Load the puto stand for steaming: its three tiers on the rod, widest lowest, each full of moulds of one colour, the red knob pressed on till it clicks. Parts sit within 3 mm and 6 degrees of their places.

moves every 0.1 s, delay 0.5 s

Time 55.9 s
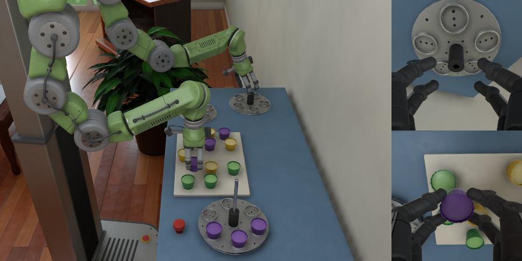C535 R499702492500600501497499600025t518480646i518521646m482521646r482480646e425657479 L556704626531594513462500593054t519535647i518465647m482466647r482534647e464651590

R511503459499496500500
R507510475
R503511488
hold
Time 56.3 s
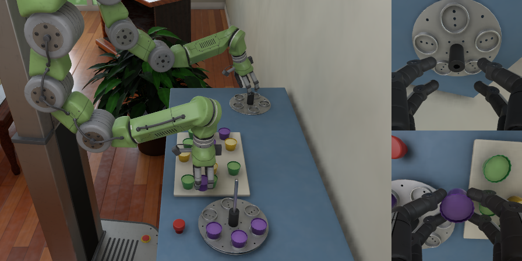C535 R505702472500600501491499600025t518480646i518521646m482521646r482480646e429656477 L556704626531594513462500593054t519535647i518465647m482466647r482534647e464651590

R499500500
hold
R499500500
R499504499
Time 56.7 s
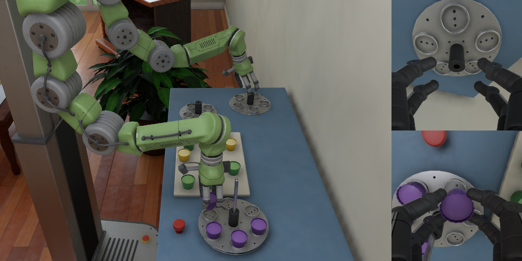C535 R509706457499600500487500599025t518480646i518521646m482521646r482480646e435656473 L556704626531594513462500593054t519535647i518465647m482466647r482534647e464651590

R500511499
R500514499
R499514499
R499512500
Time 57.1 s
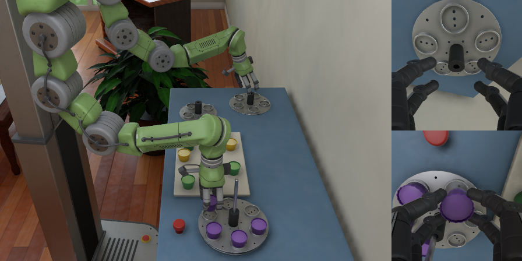C535 R509706457500600500487500599025t518480646i518521646m482521646r482480646e435656473 L556704626531594513462500593054t519535647i518465647m482466647r482534647e464651590

R499510500
R499506500
R499503499
R499501499
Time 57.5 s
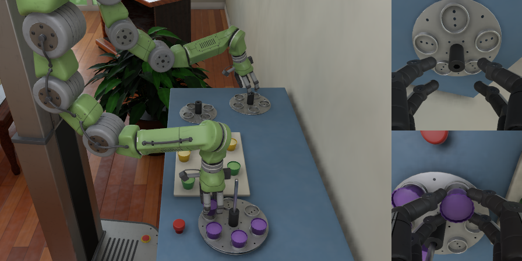C535 R509711457500600500487500599025t518480646i518521646m482521646r482480646e434657473 L556704626531594513462500593054t519535647i518465647m482466647r482534647e464651590

hold
hold
Rt500504499i500494498m500494498r500506498
Rt499500500i500499500m500500501r500500501
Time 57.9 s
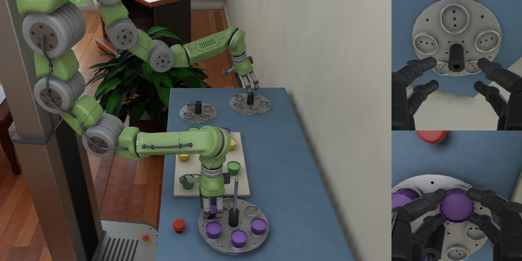C535 R509714457500600500487500599025t519480646i518521646m482521646r482480646e434658473 L556704626531594513462500593054t519535647i518465647m482466647r482534647e464651590

Rt500499500i500501500m500501500r500499500
Rt500498500i500501500m500501500r500498500
Rt500498500i500502500m500502500r500498500
Rt500497500i500502500m500503500r500497500
Rt500494500i500507500m500506500r500494500
Ri500506500r500494500
Rt500496500i500504500
hold
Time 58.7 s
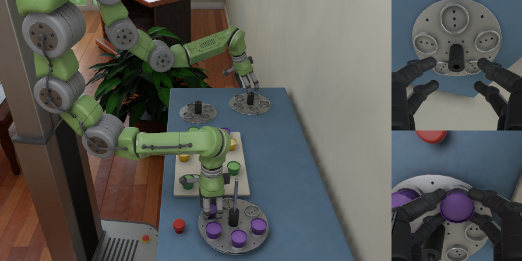C535 R509715457500600500487500599029t518478646i518523646m482523646r482478646e434658473 L556704626531594513462500593054t519535647i518465647m482466647r482534647e464651590

R499493500
R499481500
R499473508500501500500
R499472522500502500500
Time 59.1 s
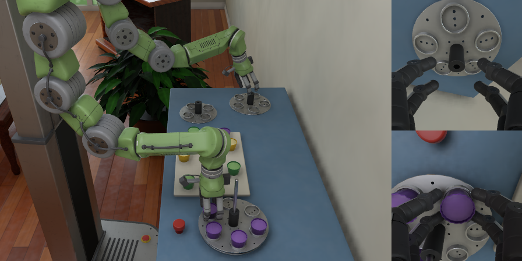C535 R509715457500600500487500599039t518473646i518528646m482527646r482473647e434658473 L556704626531594513462500593054t519535647i518465647m482466647r482534647e464651590

R500478536500502500500
R501490548500502500500
R501498554501502500500
R501500555501502500500
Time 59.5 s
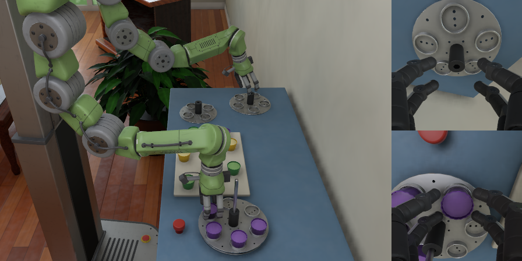C535 R509711457500600500487500599042t518471646i518530646m482529646r482471647e434657473 L556704626531594513462500593054t519535647i518465647m482466647r482534647e464651590

R501500555501502500500
R500500554501502500500
R500500554501503500500
R501500555
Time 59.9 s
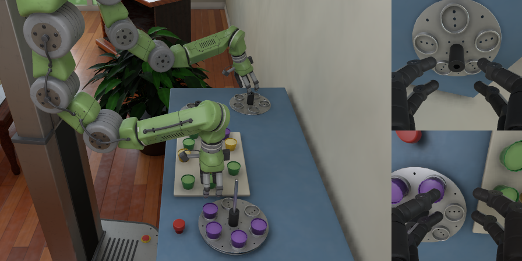C535 R510702475500600499490501600042t518471646i518530646m482529646r482471647e434656478 L556704626531594513462500593054t519535647i518465647m482466647r482534647e464651590

R501500555501502500500
R501500555501502500500
R500501554501502500500
R501502554501502500500
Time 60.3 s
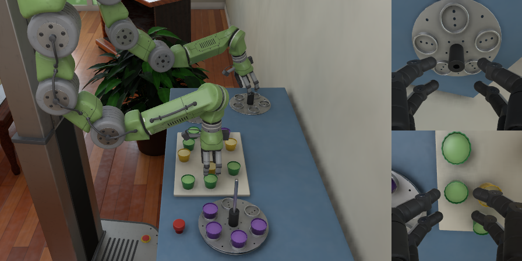C535 R510703499500600499494501600042t518471646i518530646m482529646r482471647e437656483 L556704626531594513462500593054t519535647i518465647m482466647r482534647e464651590

R501503547501502500500
R500504535502502499500
R500503520
R499501507
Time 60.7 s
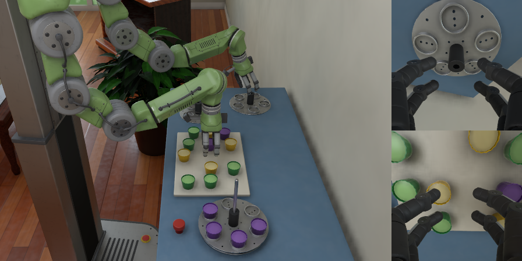C535 R511703520500600499497501600042t518471646i518530646m482529646r482471647e442655490 L556704626531594513462500593054t519535647i518465647m482466647r482534647e464651590

hold
hold
R500499499500500500500
R500499499
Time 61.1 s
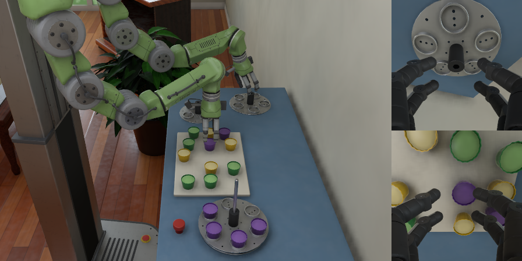C535 R511704541500600499500501600042t518471646i518530646m482529646r482471647e447652499 L556704626531594513462500593054t519535647i518465647m482466647r482534647e464651590

hold
hold
hold
hold
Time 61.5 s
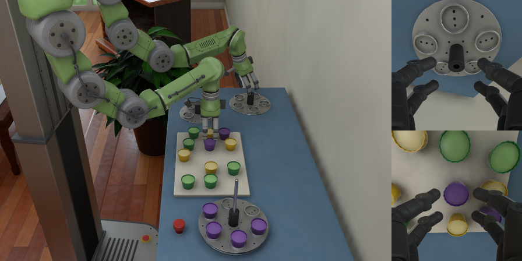C535 R511705543500600500500500600042t518471646i518530646m482529646r482471647e448652500 L556704626531594513462500593054t519535647i518465647m482466647r482534647e464651590

R499500498
hold
hold
hold
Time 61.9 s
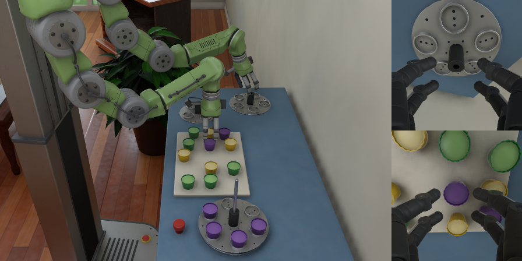C535 R512705543500600500500500600042t518471646i518530646m482529646r482471647e448652500 L556704626531594513462500593054t519535647i518465647m482466647r482534647e464651590

R499506499
R498513499
R498518499
R499519500
R499517500
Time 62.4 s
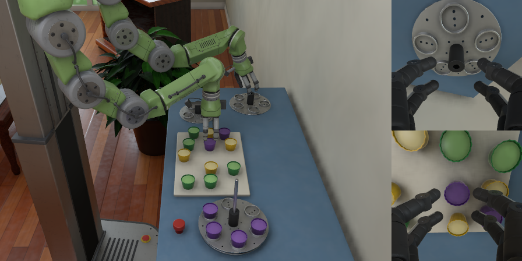C535 R512705543500600500500500600042t518471646i518530646m482529646r482471647e448652500 L556704626531594513462500593054t519535647i518465647m482466647r482534647e464651590

R499513499
R499508499
hold
hold
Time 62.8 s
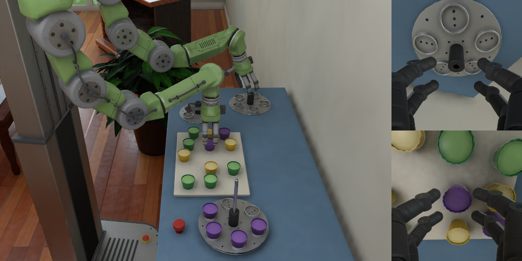C535 R511711543500600500500500600042t518471646i518530646m482529646r482471647e447653500 L556704626531594513462500593054t519535647i518465647m482466647r482534647e464651590

hold
Rt500504500i500496500m500495500r500505500
hold
Rt500504500r500505500
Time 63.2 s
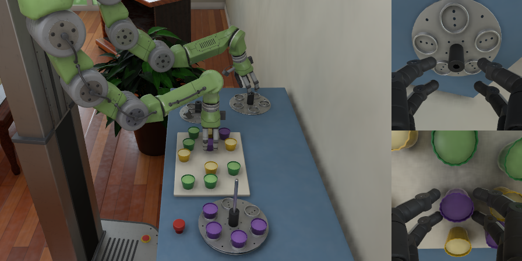C535 R512716543500600500500500600042t518471646i518530646m482529646r482471647e447654500 L556704626531594513462500593054t519535647i518465647m482466647r482534647e464651590

Rt500504500i500496500m500495500r500505500
Rt500504500i500496500m500495500r500505500
Rt500504500r500505500
Rt500501500i500496500m500501500r500502500
Rt500501500i500498500m500497499r500503499
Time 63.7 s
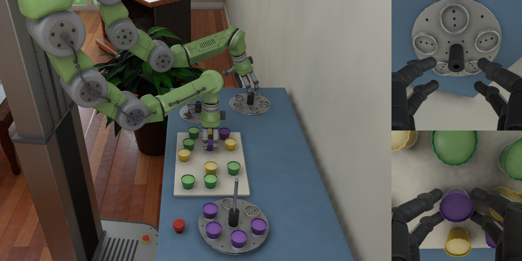C535 R512716543500600500500500600035t518475646i518526646m482525646r482476647e447654500 L556704626531594513462500593054t519535647i518465647m482466647r482534647e464651590

Rt500504498i500493498m500491497r500508497
Rt500508498i500489497m500486496r500512496
R499494499
R499483499500501500500t500507498i500490497
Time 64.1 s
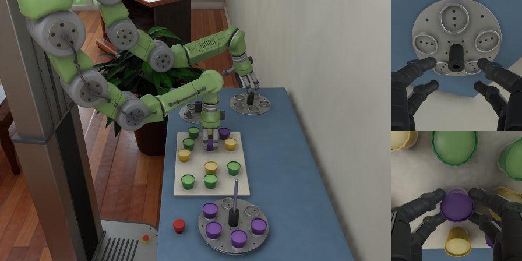C535 R512716543500600500500500600029t518478647i518524646m482523647r482479647e447654500 L556704626531594513462500593054t519535647i518465647m482466647r482534647e464651590

R500473494500505500500r500512496
R501467485500510500500t500508498i500489497r500513496
R503471472500513500500t500508497i500489496m500488496
R506485458500515500500
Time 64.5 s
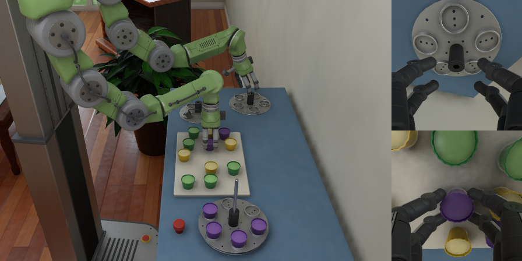C535 R512715543500600500500500600027t519479646i518522646m482521646r482480646e447654500 L556704626531594513462500593054t519535647i518465647m482466647r482534647e464651590

R508496449500516500500
R508499447500515501500
R508499447499515501500
R507499447499515500500
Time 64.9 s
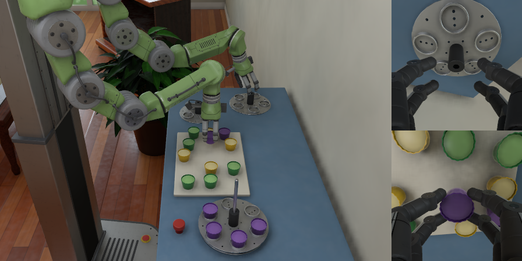C535 R512704539500600500510500599026t519479646i518522646m482521646r482480646e447653498 L556704626531594513462500593054t519535647i518465647m482466647r482534647e464651590

R507499447499515499500
R507499448499515500500e501497485 Le501501500
R508499447500515500500
R508499447500515500500
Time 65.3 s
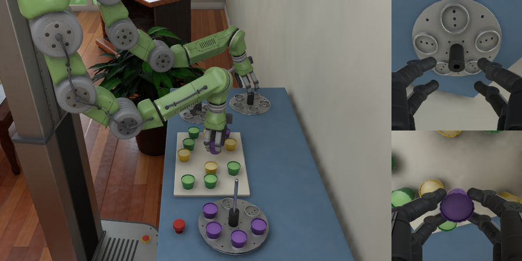C535 R516702517500600501533499595026t519479646i518522646m482521646r482480646e445655490 L556704626531594513462500593054t519535647i518465647m482466647r482534647e464651590

R507499448499514500500
R507500450499514500500
R505504460499511500500
R503510476499506500500
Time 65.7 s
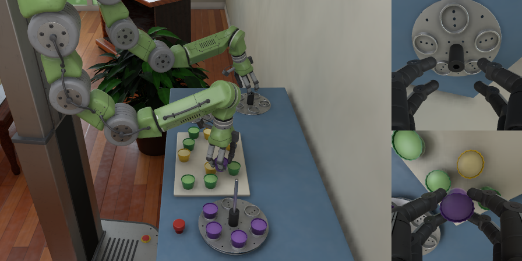C535 R520702494500600501553500585026t519479646i518522646m482521646r482480646e445655483 L556704626531594513462500593054t519535647i518465647m482466647r482534647e464651590

R501511490
R499505497500501499500
hold
R499499500
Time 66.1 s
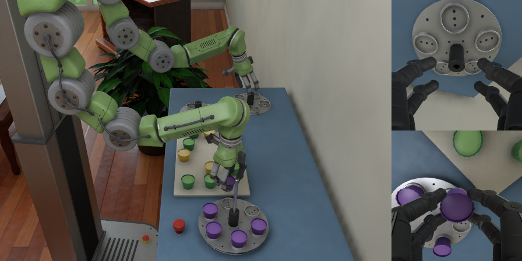C535 R523703471500600501571500570026t519479646i518522646m482521646r482480646e448654475 L556704626531594513462500593054t519535647i518465647m482466647r482534647e464652590

R499499500499500500500
hold
hold
R500506499
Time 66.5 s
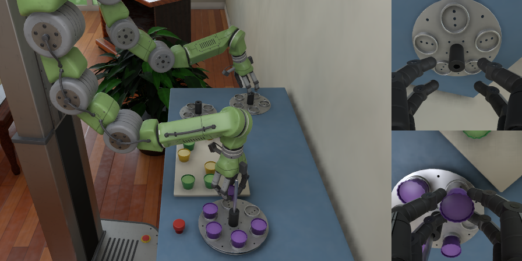C535 R524706468500600501573500569026t519479646i518522646m482521646r482480646e447655474 L556704626531594513462500593054t519535647i518465647m482466647r482534647e464652590

R500513499
R499515499
R499512499
R499510500
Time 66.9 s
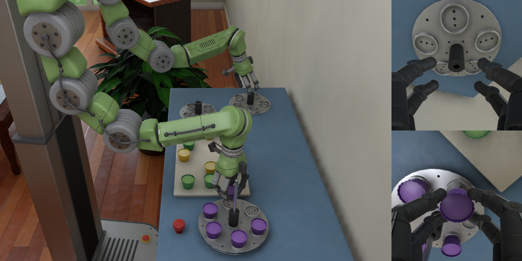C535 R524706468500600500573500569026t519479646i518522646m482521646r482480646e448655475 L556704626531594513462500593054t519535647i518465647m482466647r482534647e464652590

R499508500
hold
hold
R499500499
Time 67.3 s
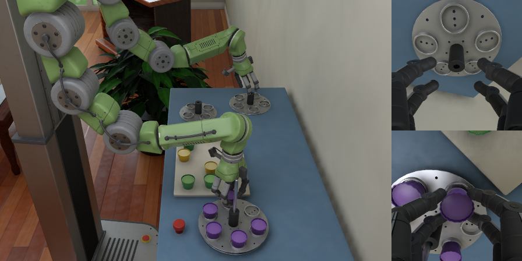C535 R524711468500600500573500569026t519479646i518522646m482521646r482480646e448656475 L556704626531594513462500593054t519535647i518465647m482466647r482534647e464652590

hold
Rt499506498i501491497m501491497r501510497
Rt500502499i500497499m500497499r500503499
Rt500499500i500501500m500501500r500499500
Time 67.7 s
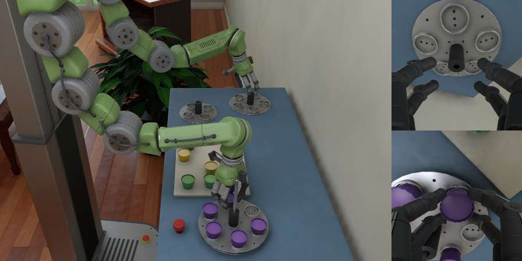C535 R524714468500600500573500569026t519479646i518522646m482521646r482480646e447656475 L556704626531594513462500593054t519535647i518465647m482466647r482534647e464652590

Rt500499500i500501500m500501500r500499500
Rt500498500i500502500m500502500r500498500
Rt500497500i500502500m500502500r500498500
Rt500494500i500506500m500506500r500492500
Rr500493500
Ri500503500
Rt500498500
R499497500m500501500
R499488500
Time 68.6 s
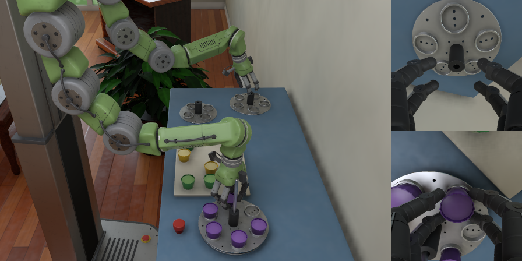C535 R524714468500600500573500569033t519476646i518525646m482524646r482477646e447656475 L556704626531594513462500593054t519535647i518465647m482466647r482534647e464652590

R499478502500499500500
R499472512501496500500
R499472525501495500500
R500482538500495500500
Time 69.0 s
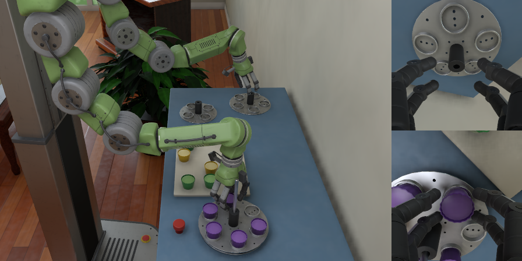C535 R524714468500600500573500569041t519471646i518529646m482529646r482471647e447656475 L556704626531594513462500593054t519535647i518465647m482466647r482534647e464652590

R500494548500495500500
R501499552500494500500
R501501552500494501500
R500500552501495500500
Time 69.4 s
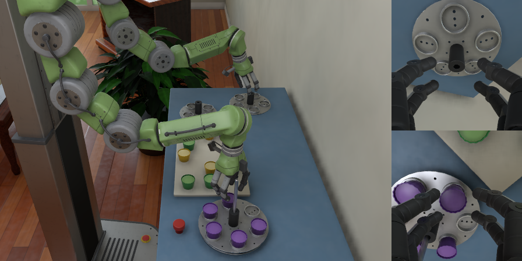C535 R524703473500600500570499572042t519471646i518529646m482529646r482471647e448654476 L556704626531594513462500593054t519535647i518465647m482466647r482534647e464652590

R500500551501495500500
R500500551501494500500
R500500552501494500500
R500499551501495499500
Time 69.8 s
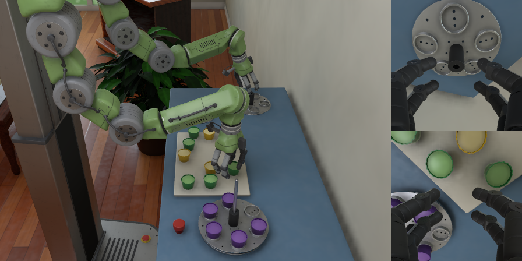C535 R525702493500600499564500577042t519471646i518529646m482529646r482471647e449654481 L556704626531594513462500593054t519535647i518465647m482466647r482534647e464652590

R500499551501495499500
R500499552501494500500
R500500552501494500500
R500501550501495500500
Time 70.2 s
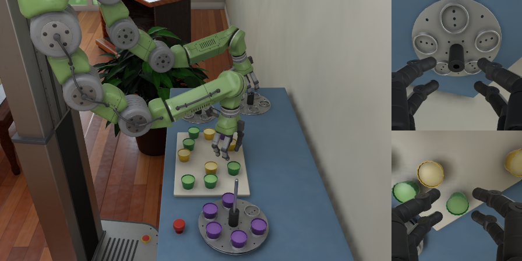C535 R525703519499600499557501582042t519471646i518529646m482529646r482471647e454651492 L556704626531594513462500593054t519535647i518465647m482466647r482534647e464652590

R500502547501495499500
R500503537501496499500
R499503525501497500500
R499502512
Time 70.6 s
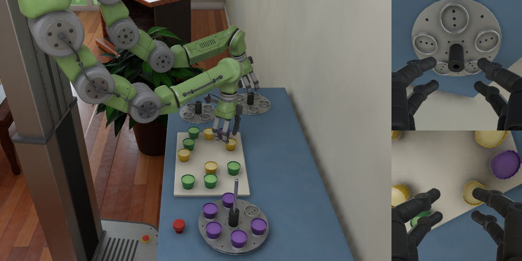C535 R526703542500600499550501587042t519471646i518529646m482529646r482471647e459646504 L556704626531594513462500593054t519535647i518465647m482466647r482534647e464652590

hold
hold
hold
R500506498500501499500
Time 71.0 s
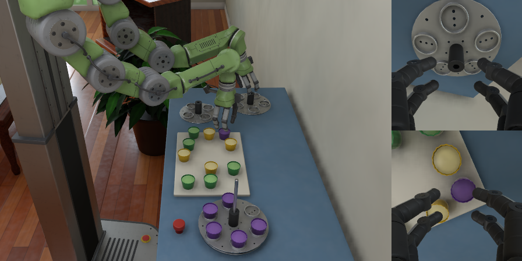C535 R526704559499600499544501590042t519471646i518529646m482529646r482471647e464639513 L556704626531594513462500593054t519535647i518465647m482466647r482534647e464652590

R500514499500502499500
R499518499500503500500
R499518499
R499517498
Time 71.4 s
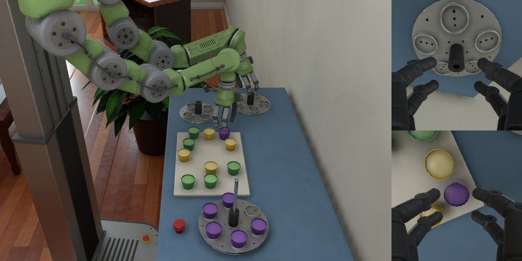C535 R526705560500600500544500590042t519471646i518529646m482529646r482471647e464638514 L556704626531594513462500593054t519535647i518465647m482466647r482534647e464652590

R498513498
R498506499
R498502499
hold
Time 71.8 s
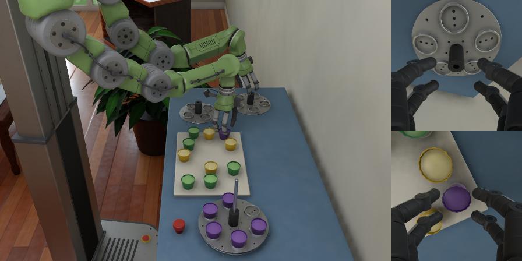C535 R526712560500600500547501588042t519471646i518529646m482529646r482471647e465638515 L556704626531594513462500593054t519535647i518465647m482466647r482534647e464652590

hold
Rt500502500i500498500m500498500r500503500
Rt500504500i500496500m500495500r500505500
hold
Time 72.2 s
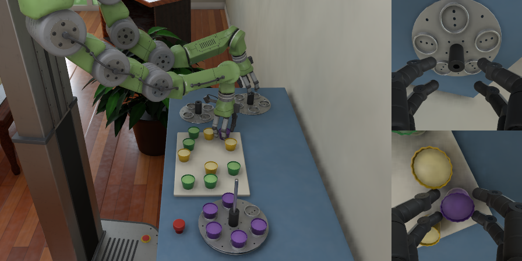C535 R526716560500600500547500588042t519471646i518529646m482529646r482471647e465638515 L556704626531594513462500593054t519535647i518465647m482466647r482534647e464652590

Rt500504500i500496500m500496500r500505500
Rt500504501i500496501m500496500r500505500
Rm500496500r500505500
Rt500504500i500496500m500496500r500505500
Rt500505500i500498500m500501500r500499500
Rt500504499i500495499m500496499r500505499
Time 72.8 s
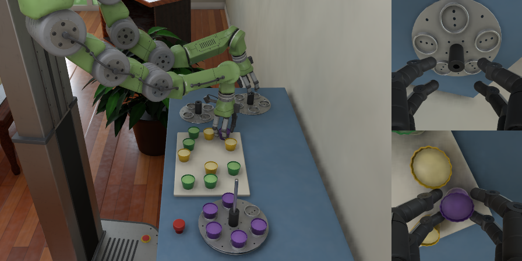C535 R526716560500600500547500588034t519475646i518525646m482524646r482476646e465638515 L556704626531594513462500593054t519535647i518465647m482466647r482534647e464652590

Rt500506498i500490497m500490497r500510497
R499497499i500489497m500489497
R499488499500502500500
R499477498500504500500i500491497
R500470489500509500500r500509497
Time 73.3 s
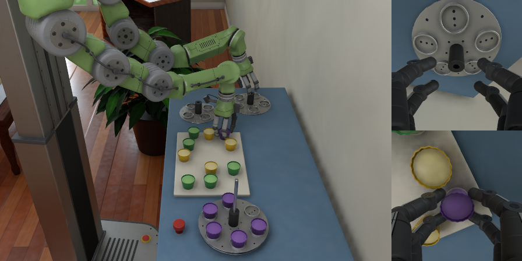C535 R526716560500600500547500588028t519479647i518523647m482523647r482478647e465638515 L556704626531594513462500593054t519535647i518465647m482466647r482534647e464652590

R501467478500514500500t499506498i500490497m500490497r500510497
R504478463500517500500t499507497i500489496m500489496r500512495
R506492451500519500500t499508497i500488496m500488496r500513495
R507499445500519501500
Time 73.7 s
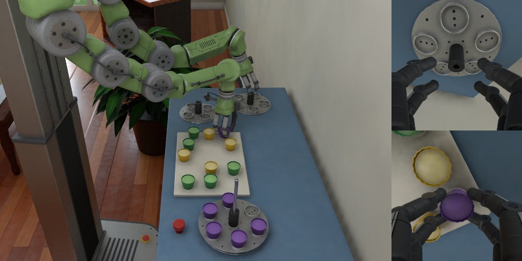C535 R526711559500600500549500587026t519479647i518521646m482521646r482480647e464639514 L556704626531594513462500593054t519535647i518465647m482466647r482534647e464652590

R507499446500519501500
R507499447499518500500
R506500447499518500500
R507499447499518500500
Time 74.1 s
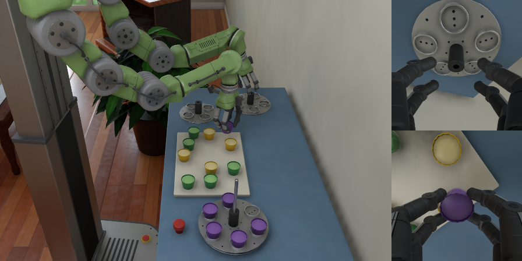C535 R528702545501600500569499573025t519480646i518521646m482521646r482480646e461644505 L556704626531594513462500593054t519535647i518465647m482466647r482534647e464652590

R507499447500519500500t500506498i500490497m500490497r500510497
R507499447500519500500t500505499i500492498m500492498r500508498
R506499447499518500500
R506499447499518500500
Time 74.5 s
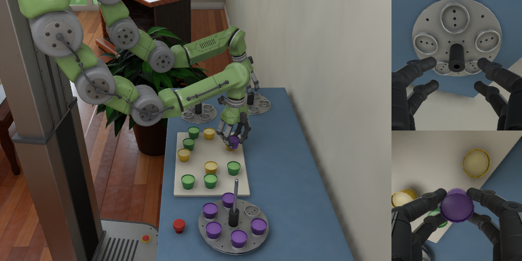C535 R532702522500600501586500551025t519480646i518521646m482521646r482480646e460648494 L556704626531594513462500593054t519535647i518465647m482466647r482534647e464652590

R507499447500518500500r500509497
R507499447500518500500
R507499447499518500500
R507499448499518500500
